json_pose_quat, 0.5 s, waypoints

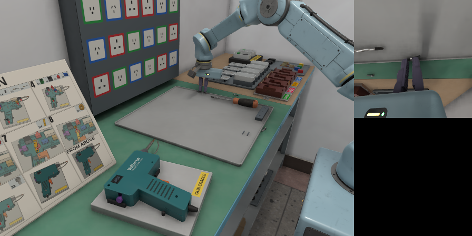R 661 -242 29, 0 0 -100, 98 20 0, 9. Base. Camera 200 674 414, 48 -75 -46, -84 -55 1
{"arm": {"position": [0.661, -0.242, 0.029], "rotation": [0.002, -0.632, -0.775, 0.001], "gripper": 0.009}, "base": [0.000, 0.000, 0.000]}

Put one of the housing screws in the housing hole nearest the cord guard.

{"arm": {"position": [0.659, -0.242, 0.023], "gripper": 0.000}}
